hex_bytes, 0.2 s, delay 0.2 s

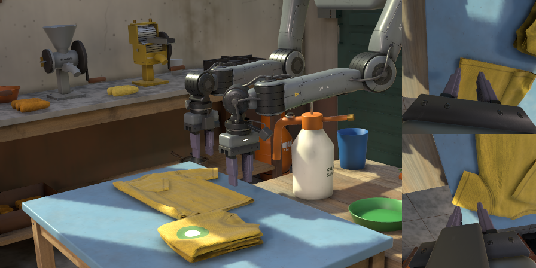R -22 488 1728, -1 100 -1, -83 -2 -56, 36. L 74 490 1465, -1 100 -1, -82 -2 -57, 36. Base. Camera 1337, -1 24 97, 100 6 0

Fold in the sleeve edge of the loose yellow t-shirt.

8067F28118008008009D58077F88128008008009D7800800800
